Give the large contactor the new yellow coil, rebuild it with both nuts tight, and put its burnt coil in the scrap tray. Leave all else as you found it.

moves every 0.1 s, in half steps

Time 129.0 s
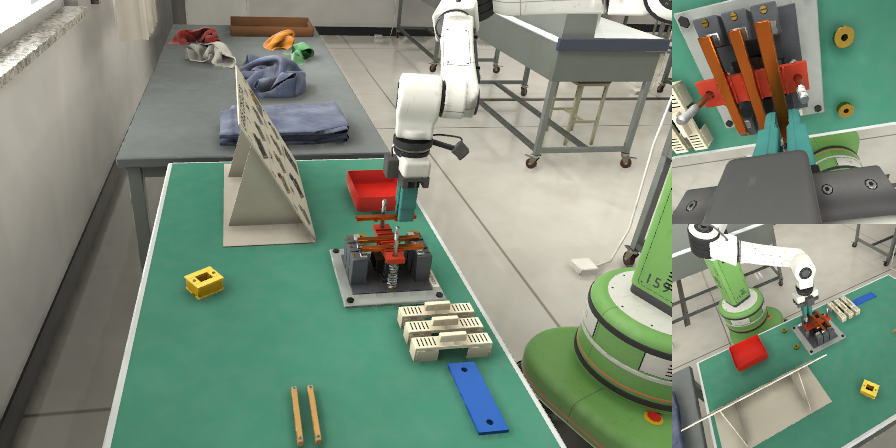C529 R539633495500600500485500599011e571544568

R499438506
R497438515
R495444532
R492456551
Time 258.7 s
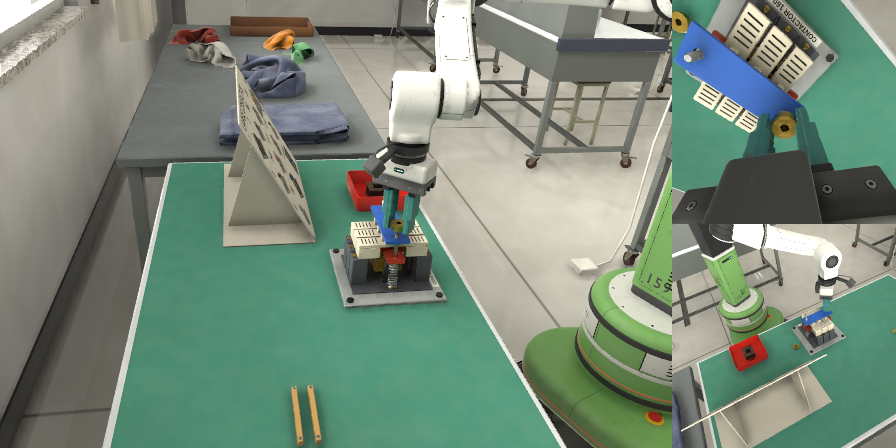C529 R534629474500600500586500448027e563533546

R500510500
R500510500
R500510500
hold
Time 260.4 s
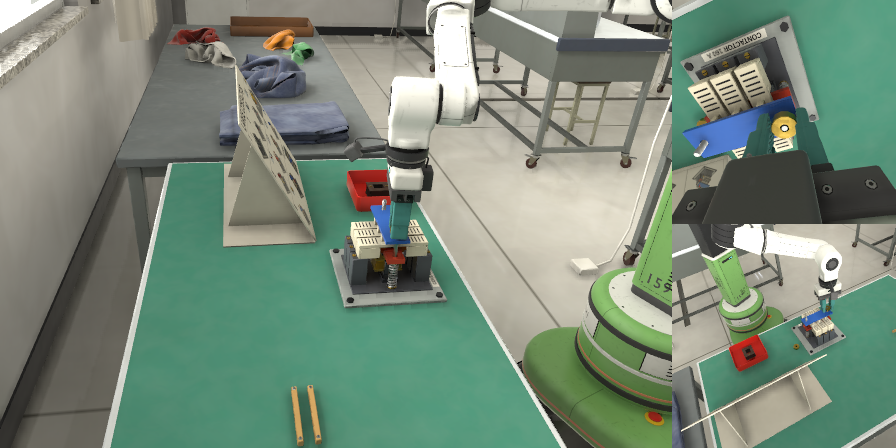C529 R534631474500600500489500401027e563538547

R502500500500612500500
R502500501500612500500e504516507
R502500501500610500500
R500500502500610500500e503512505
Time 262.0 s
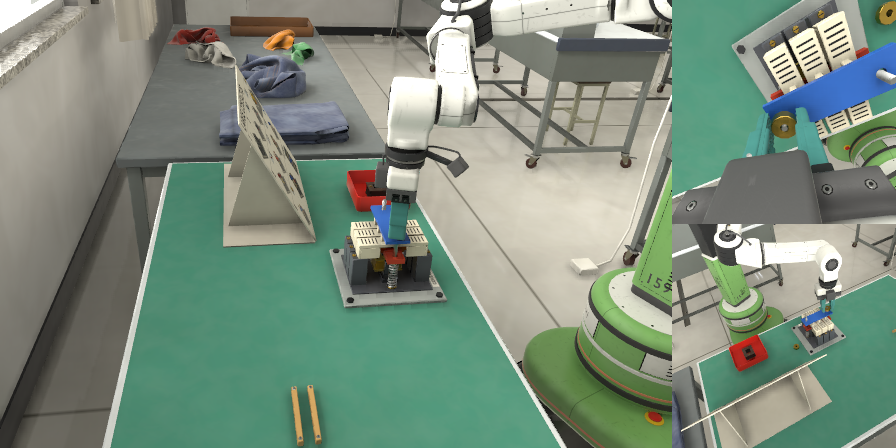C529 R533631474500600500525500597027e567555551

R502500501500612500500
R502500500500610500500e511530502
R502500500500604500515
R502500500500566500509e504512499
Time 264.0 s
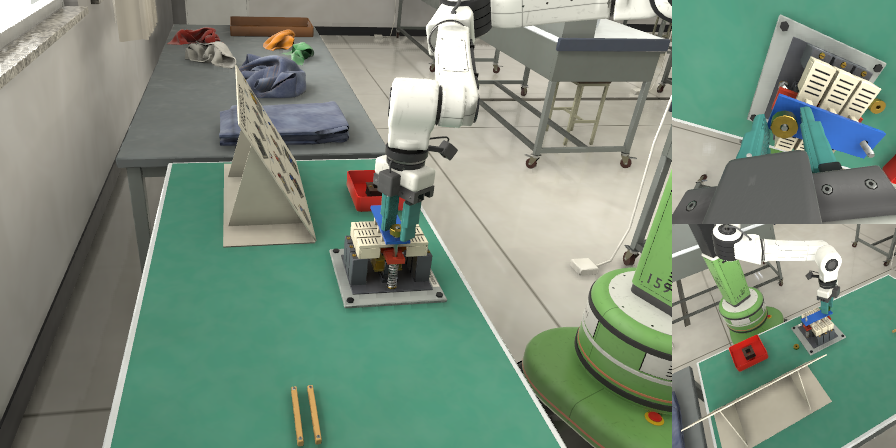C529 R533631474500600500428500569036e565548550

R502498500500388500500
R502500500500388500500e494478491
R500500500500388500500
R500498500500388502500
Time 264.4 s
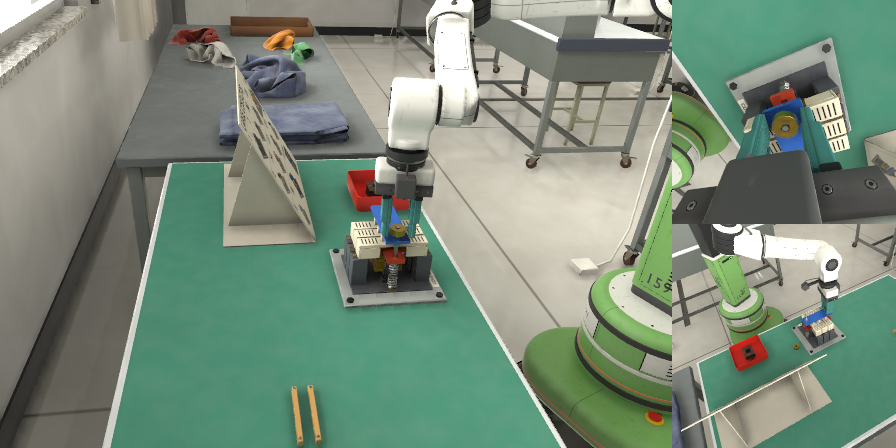C529 R534631474500600500400500493036e564543549

R500498500500388500500e497484495
R500500502502388500500
R500500502500388500500e497480495
R502498500500388500500
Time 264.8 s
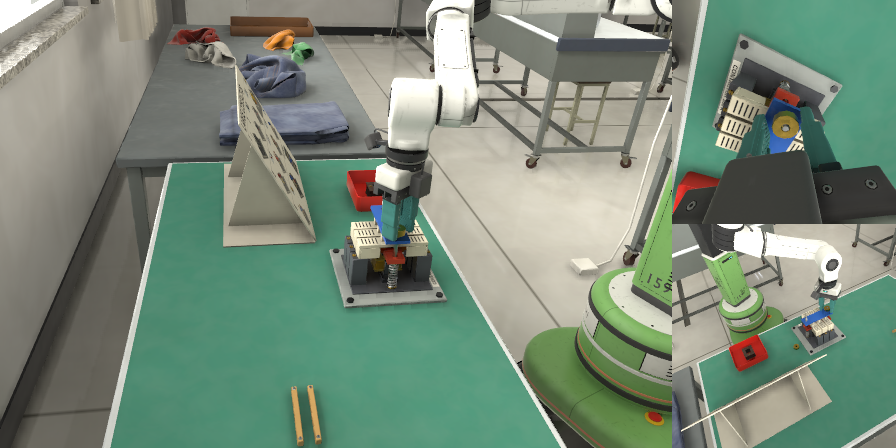C529 R534631474500600500437500422036e564540548

R500498500500388500500
R500500500500388500500e499486496
R500500500500390500500
R500498498500388500500
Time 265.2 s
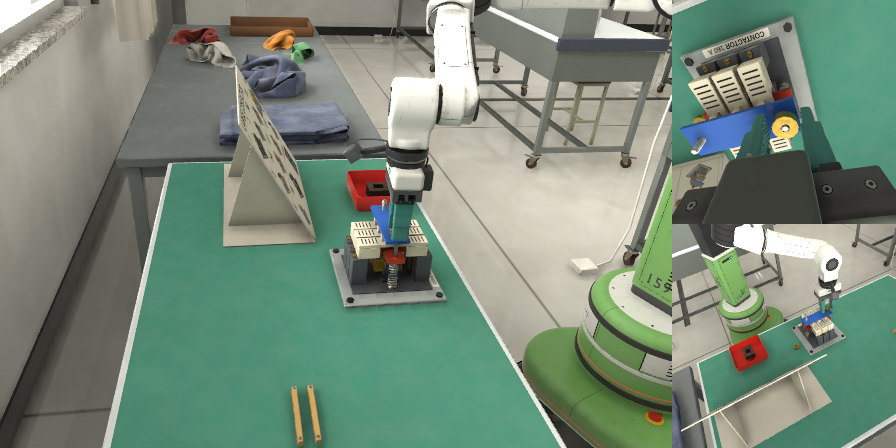C529 R534631474500600500514500401036e563537547

R500500500500388500500e496490493
R500498502500388500500
R500498502500396500500e500484498
R500496500500434500500
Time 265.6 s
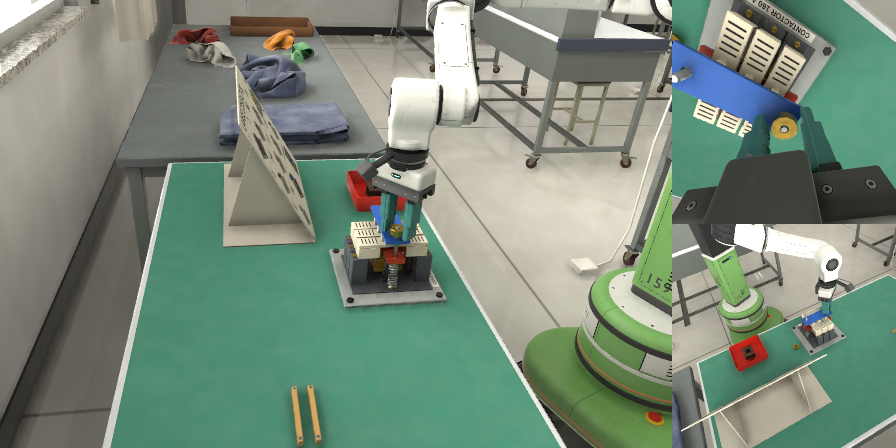C529 R534631474500600500581500442036e563534546

hold
R502504500500496500500
R500500500500500500465
hold
hold
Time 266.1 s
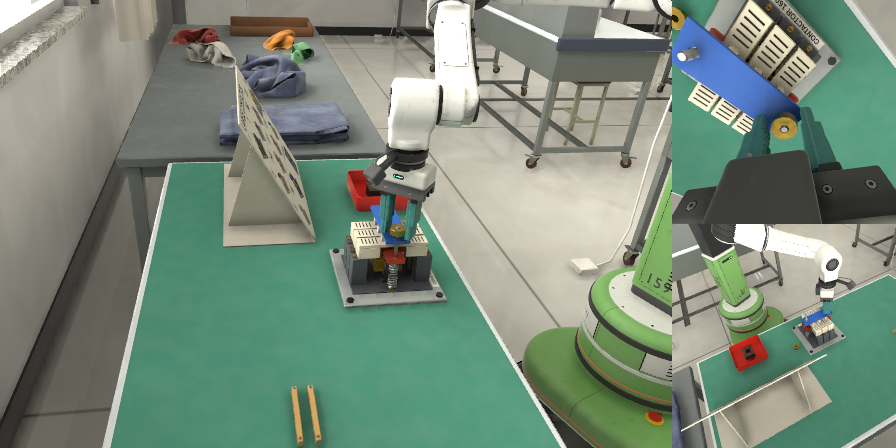C529 R534631474500600500587500451036e563534545

hold
hold
hold
hold
hold
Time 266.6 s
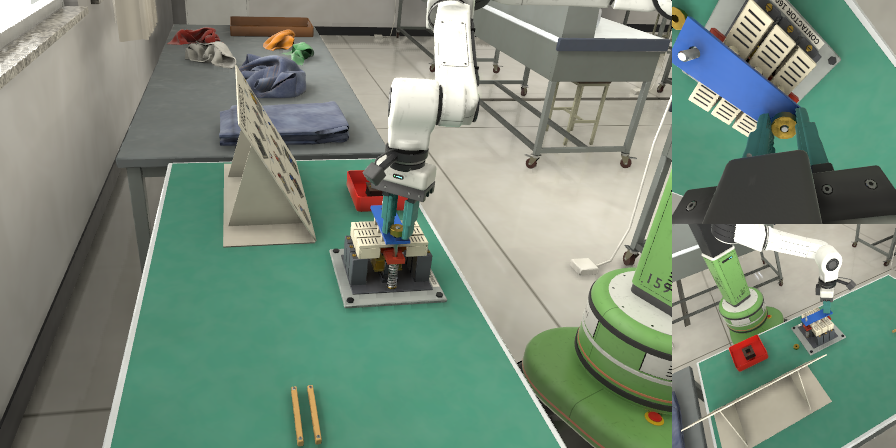C529 R533631474500600500587500451026e563534545

R500498500498546500500
R500498500498592500500e502506508
R500498500500610500500
R500498500500612500500
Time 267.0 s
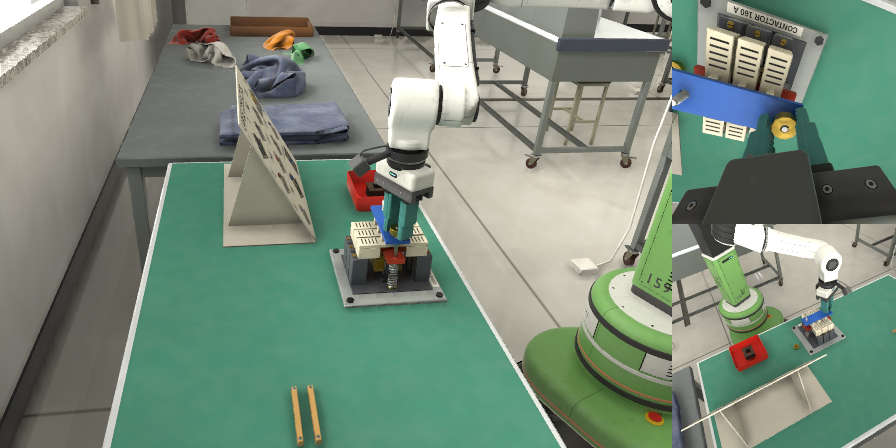C529 R534631474500600500550500414026e563535546

R500498500500612500500e501512504
R500498500500612500500
R500498500500612500500e504510507
R500498500500612500500
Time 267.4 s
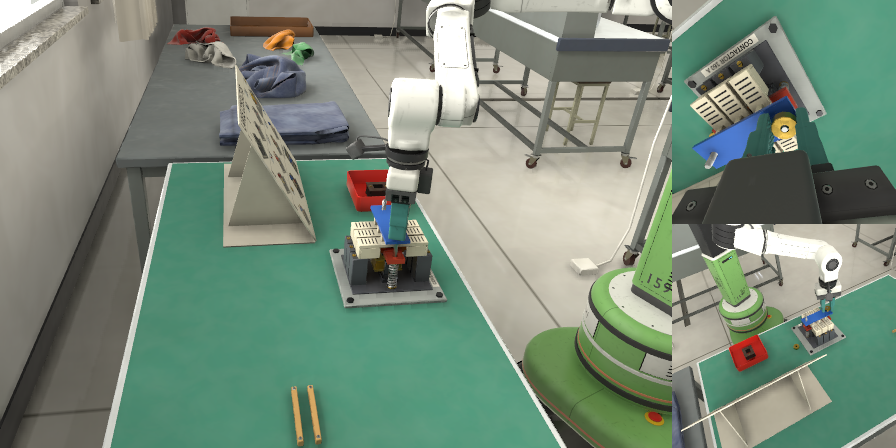C529 R534631474500600500471500404026e563539547

R500498502500612500500e501510504
R500498502500612500500
R500498502500612500500
R500498502500612500500e503514505
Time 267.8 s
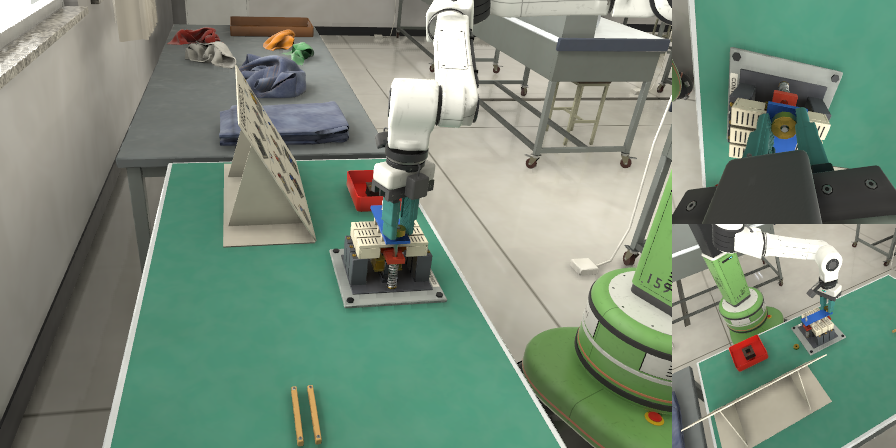C529 R533631474500600500410500456026e564542548

R500498502500612500500
R500498502500612500500
R500498502500612500500e506520509
R502498501500612500500
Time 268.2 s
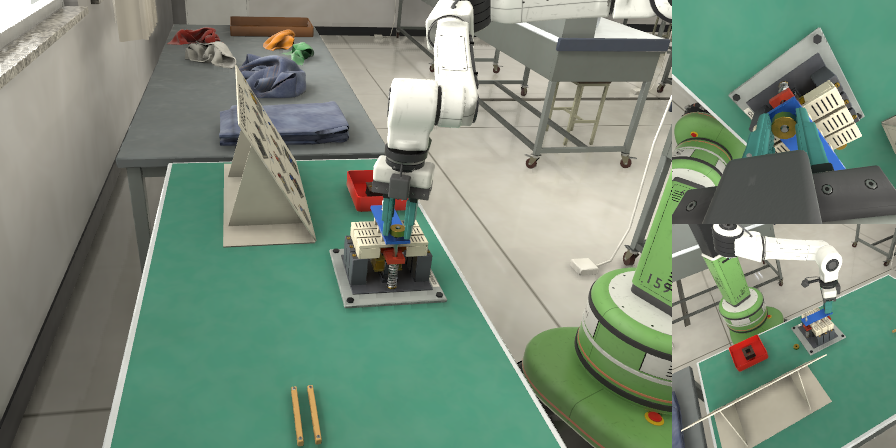C529 R533631474500600500407500536026e565546549

R502498501500612500500e506518509
R502498501500612500500
R502498501500612500500e505520505
R502498501500612500500
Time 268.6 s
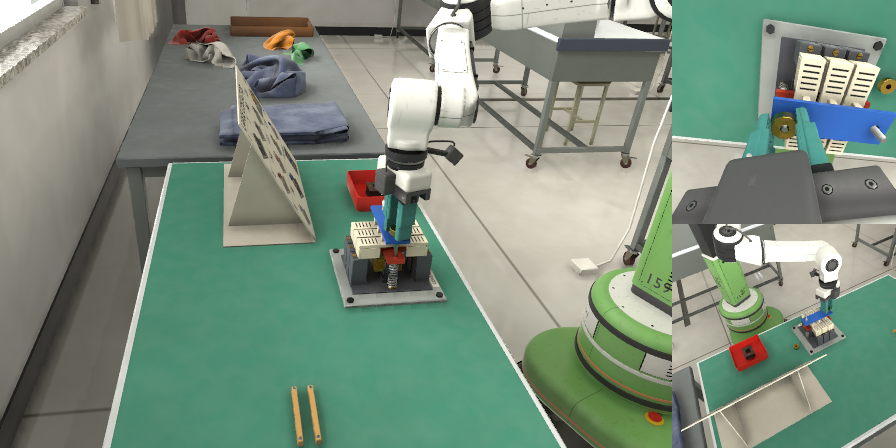C529 R533631474500600500464500593026e566550551

R502498501500612500500e508524506
R502498501500612500500
R502498501500612500500e507524502
R502498501500612500500
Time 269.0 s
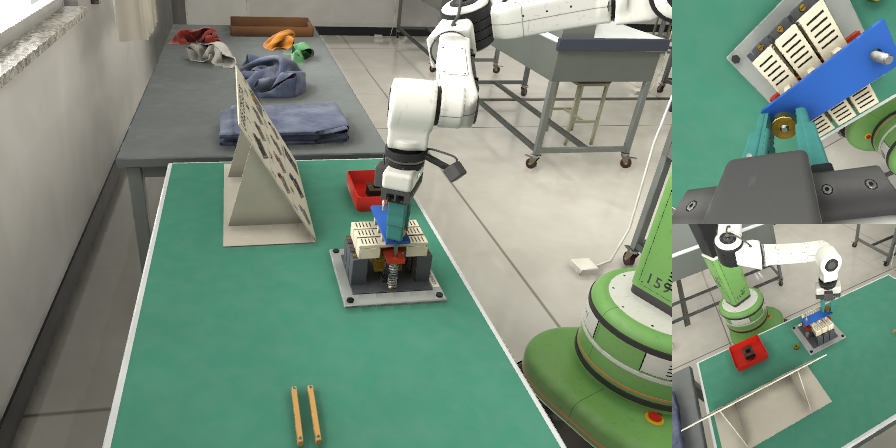C529 R533632474500600500544500590026e568556551

R502498501500612500500e509526502
R502498500500606500514
R502498500500566500509
R502498500500524500500
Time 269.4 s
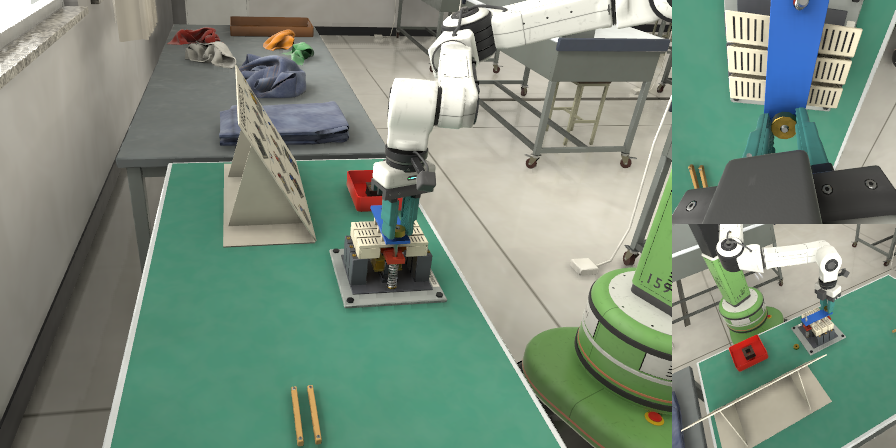C529 R533632474500600500591500541026e569561551

hold
hold
hold
R500500500500492500500
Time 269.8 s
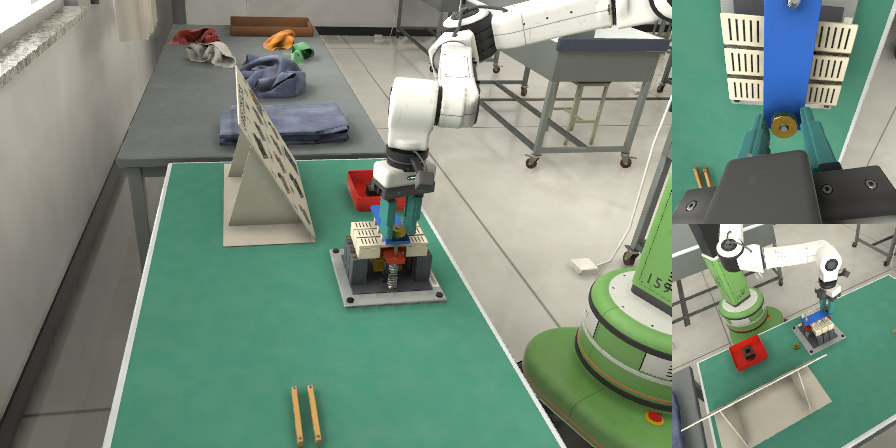C529 R534631474500600500592500540035e570562551

R500500500500454500500e494482501
R500500500500414500500
R502498500500392500500e490468500
R502500500500388500500
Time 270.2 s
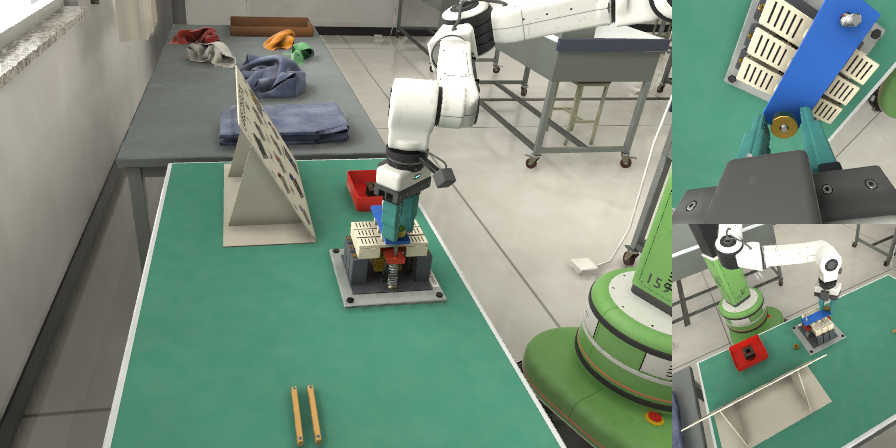C529 R534632474500600500559500581035e568557551

R500498500500388500500e491470498
R500500502500388500500
R500498502500388500500e490472494
R500500500502388500500
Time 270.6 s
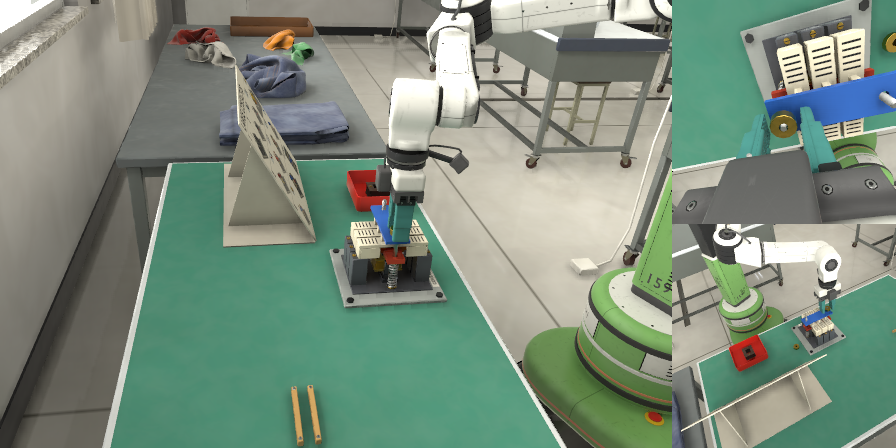C529 R534632474500600500481500598035e566551551

R500498500502388500500e492472492
R500498500500390500500
R500498500500388500500
R502500500500388500500e494478493
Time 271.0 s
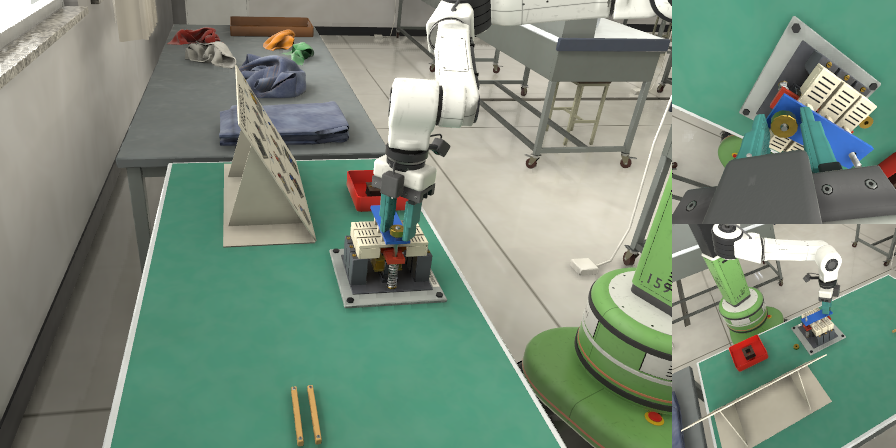C529 R534632474500600500415500553035e565547550

R500498500500388500500
R500498500500388500500
R500500500500388500500e497482495
R500500500500388500500
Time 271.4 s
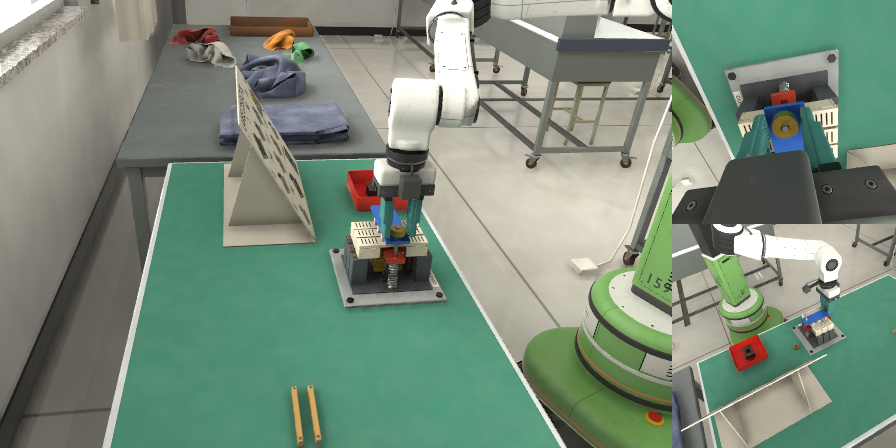C529 R534632474500600500404500473035e564542549

R500500502500388500500e497482495
R500498500500388500500
R500498500500388500500e496482493
R502500500500388500500
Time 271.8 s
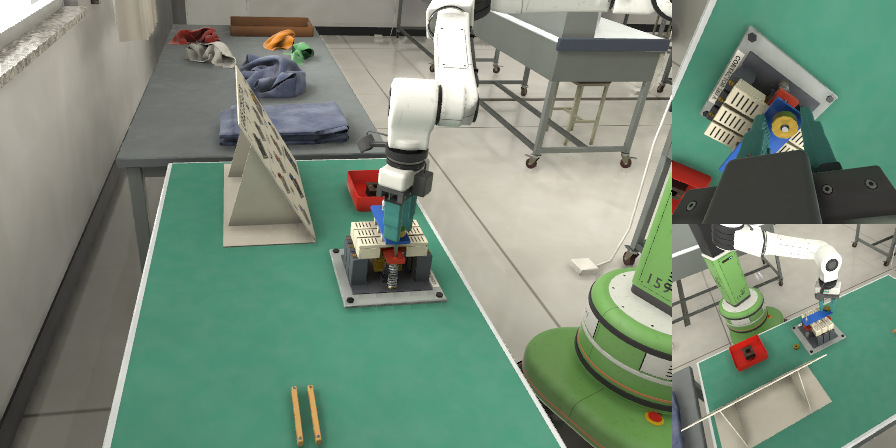C529 R534632474501600500454500411035e564539548

R500498500500388502500e496484493
R500498500500388502500
R500500502500388500500e499488496
R500498500500390500500
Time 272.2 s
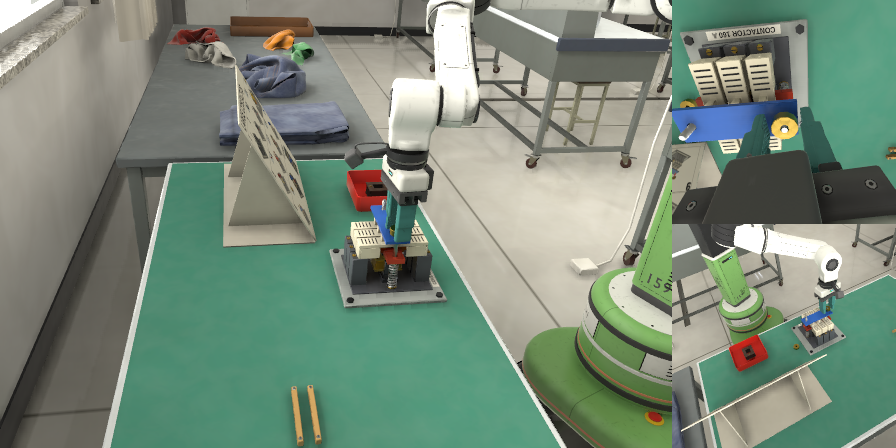C529 R534632474500600500535500406035e563536547

R500500500500390500500
R502502500502396500500e499488494
R500498500500434500500
R500498500500474500500
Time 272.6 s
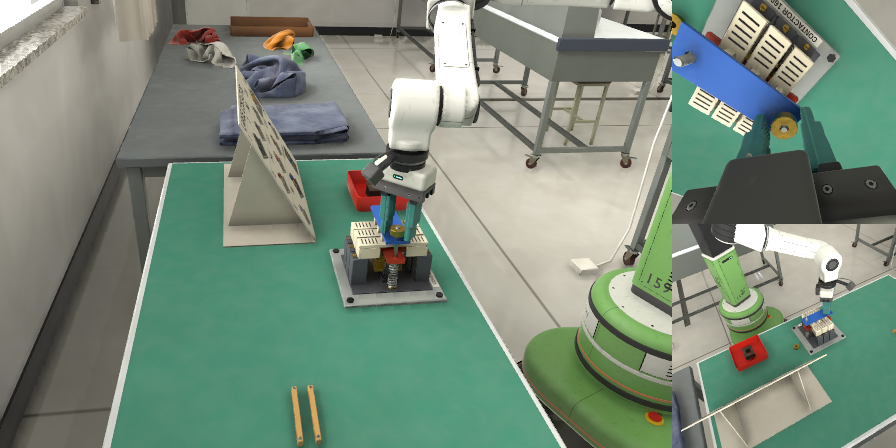C529 R534632474500600500586500449035e563534545

hold
R500498500500500500465
hold
hold
hold
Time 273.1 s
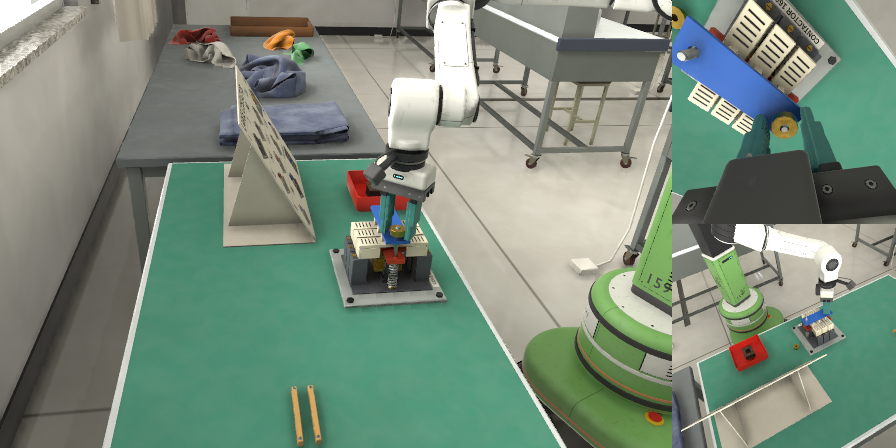C529 R534631474500600500587500451034e563534545

hold
hold
hold
hold
R500500500500546500500
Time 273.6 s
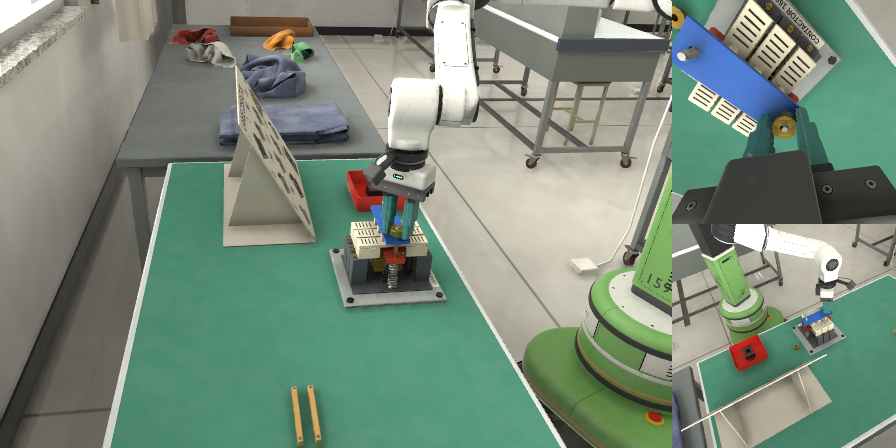C529 R533631474500600500587500451027e563534545

R500500500500592500500e500508502
R500500500500610500500
R500500500500612500500e500512502
R500500500500612500500
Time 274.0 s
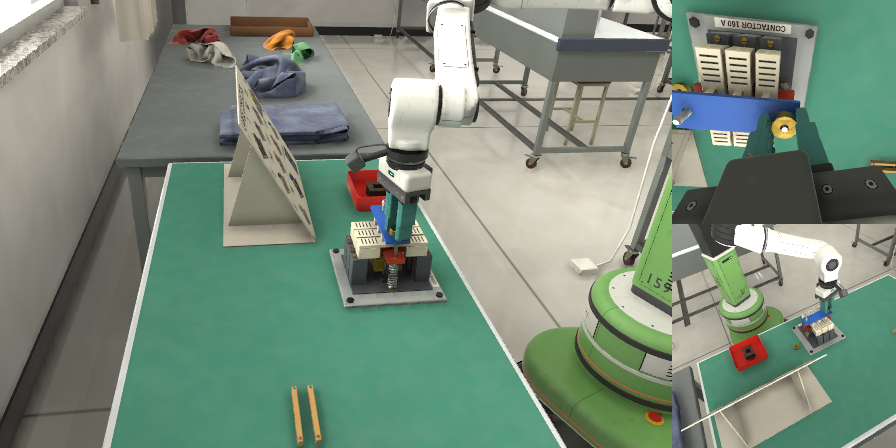C529 R534631474500600500532500405027e563536546

R500500500500612500500e501510504
R500500500500612500500
R500500502500612500500
R500500502500612500500e504514507
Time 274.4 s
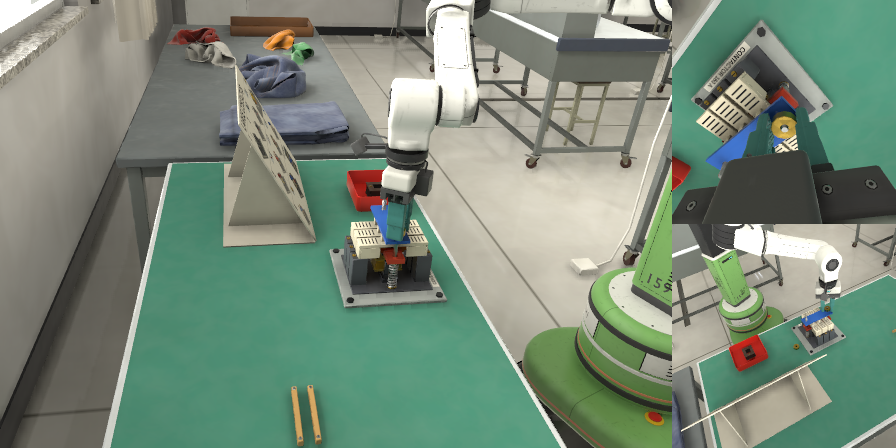C529 R534631474500600500452500412027e563539548

R500500502500612500500
R500500502500612500500e504512507
R500500502500612500500
R500500502500612500500e503516505
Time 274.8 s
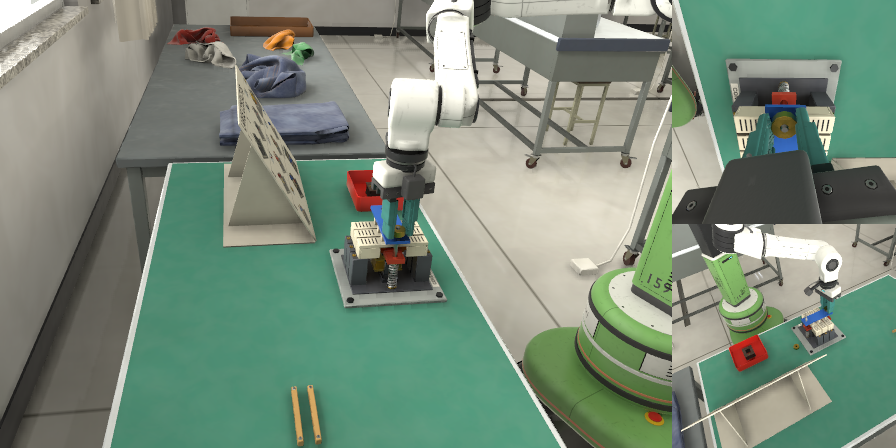C529 R533632474500600500403500475027e564542549

R500500502500612500500
R500500502500614500500e503516503
R502500501500614500500
R502500501500612500500
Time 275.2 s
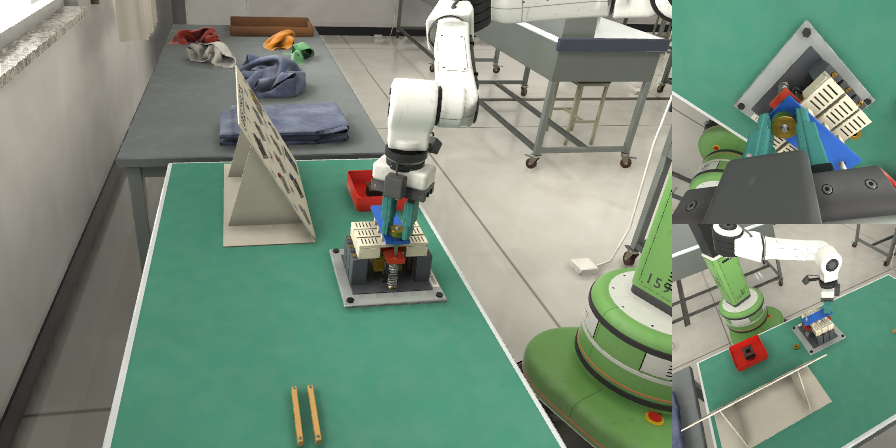C529 R533632474500600500417500555027e565546550

R502500501500612500500e505522505
R502500501500612500500
R502500501500612500500e505520503
R502500501500612500500
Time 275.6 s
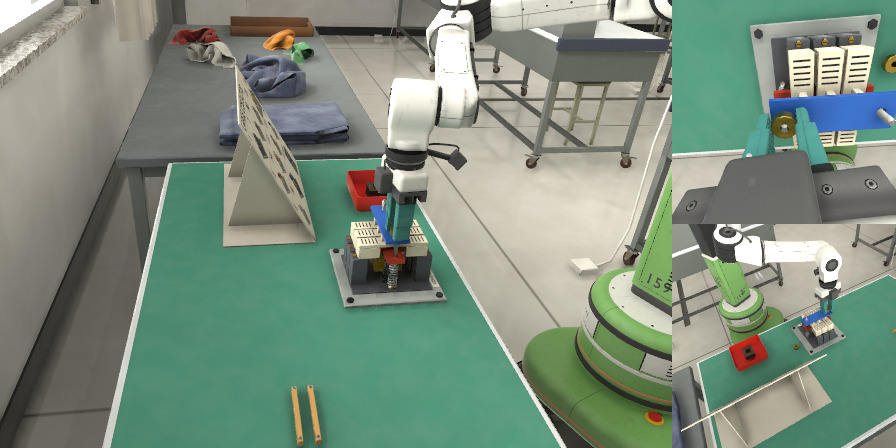C529 R533632474500600500484500599027e566551551

R502500501500612500500
R502500501500612500500e509528504
R502500501500612500500
R502500501498612500500e509528502
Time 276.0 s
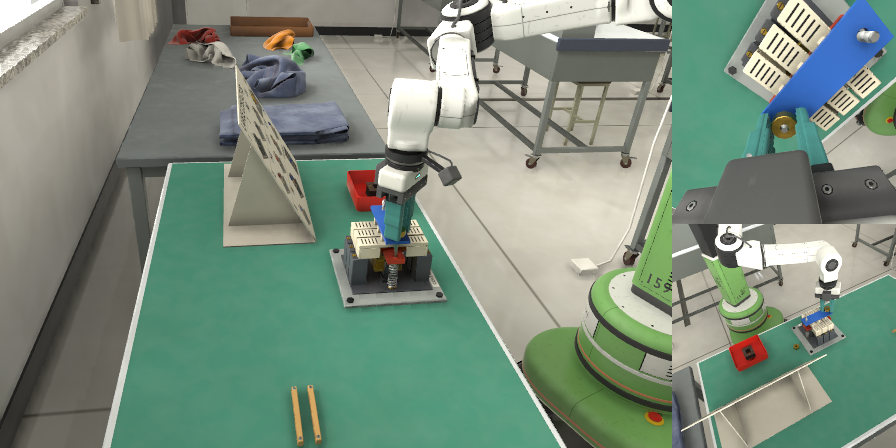C529 R533632474500600500561500579027e568557551

R502500500498604500515
R502500500500566500508
hold
hold
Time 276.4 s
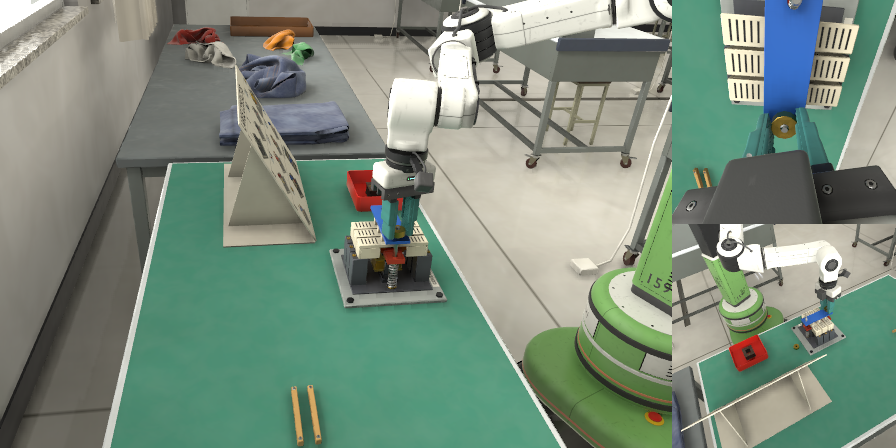C529 R533632474500600501592500540030e569561551

R502500500498500500500
hold
R500500500500492500500
R500498500500454500500e491478498
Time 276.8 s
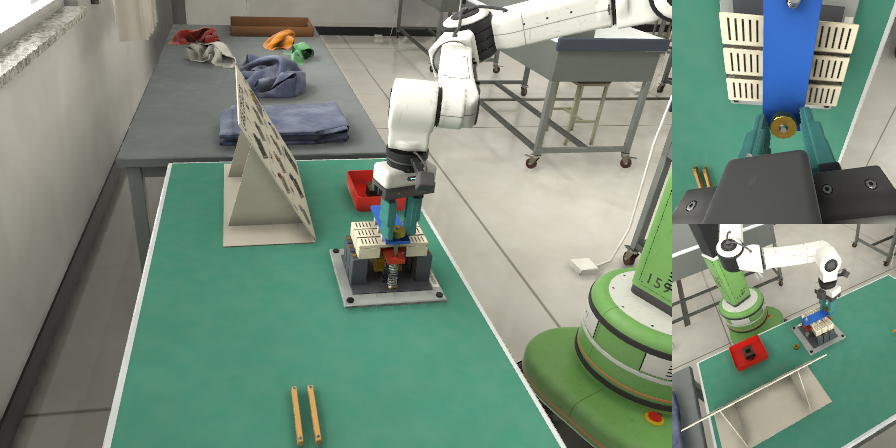C529 R534632474500600500591500541035e570561551

R500498500500412500500
R500498500500392500500
R500500500500388500500e492472500
R500500500500388500500
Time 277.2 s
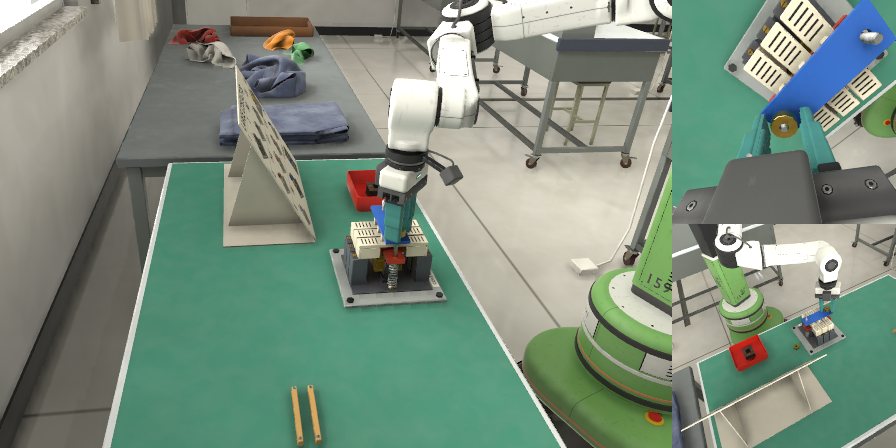C529 R534632474500600500541500591035e568555551

R500498500500388500500e491470496
R500498500502388500500
R500498502500388500500e493472496
R502500501500390500500
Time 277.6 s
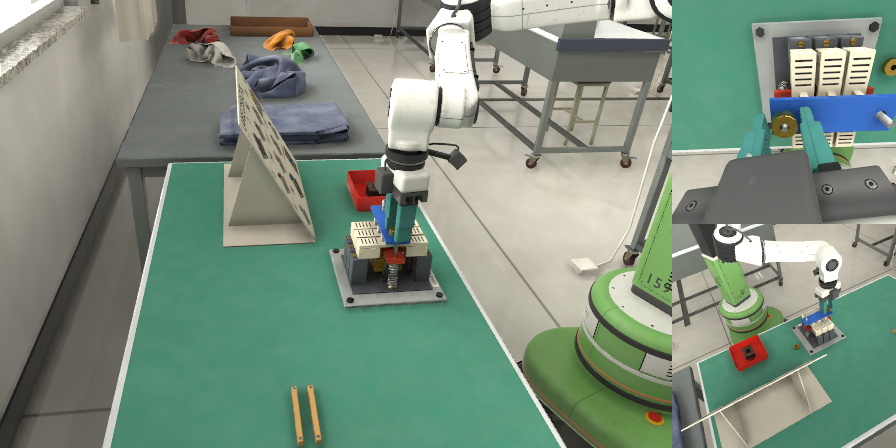C529 R534632474500600500461500592035e566550550

R500500500500390500500e495478497
R500500500500388500500
R500498500500388500500e495476495
R500498500500388500500
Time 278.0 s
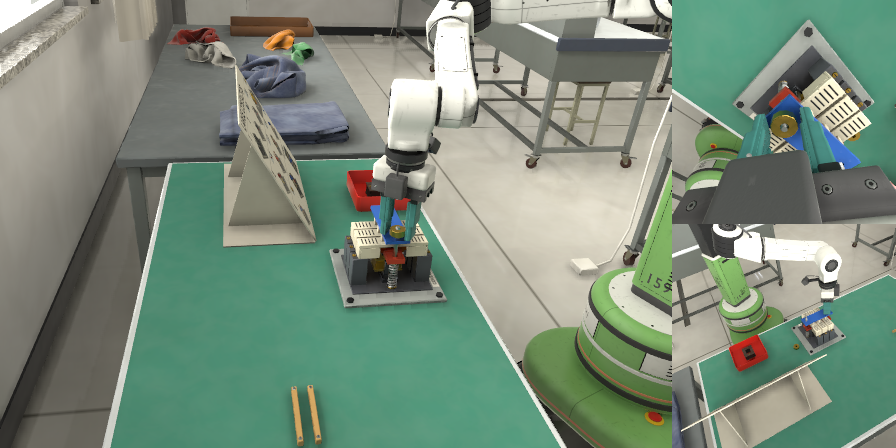C529 R534632474500600500406500534035e565545550

R500500500500388500500e494476491
R500500500500388500500
R502498500500388502500
R500498500500388500500e496482493
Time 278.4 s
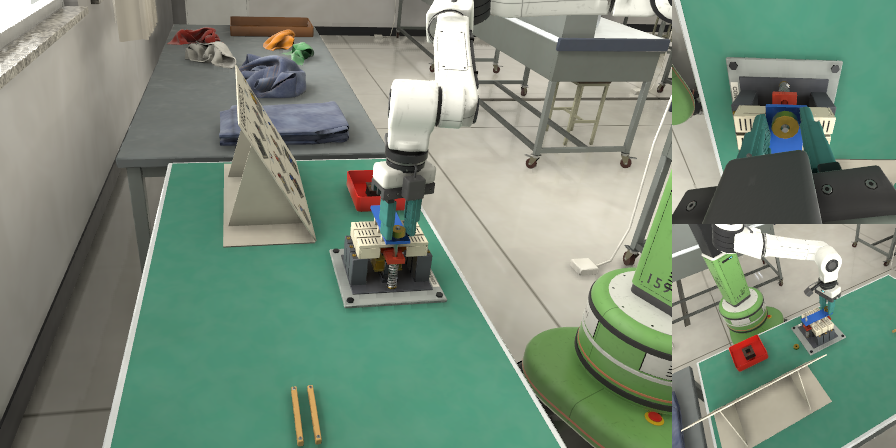C529 R534632474500600500411500454035e564541548

R500498500500388500500
R500498500500388500500
R500500500500388500500e499484496
R500500500500388500500
